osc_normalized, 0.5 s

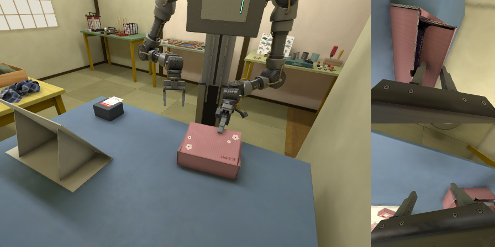R 310 -186 127, 41 10 -91, -24 97 0, 85. L 488 68 115, 85 -15 -50, 50 -4 87, 35. Base. Camera 1165 24 586, -82 -14 -55, -20 98 6

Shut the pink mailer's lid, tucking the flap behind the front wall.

[0.000, 0.000, 0.000, 0.000, 0.000, 0.000, -0.54, -0.032, 0.007, 0.001, 0.031, 0.495, -0.030, 0.06, 0.000, 0.000, 0.000]
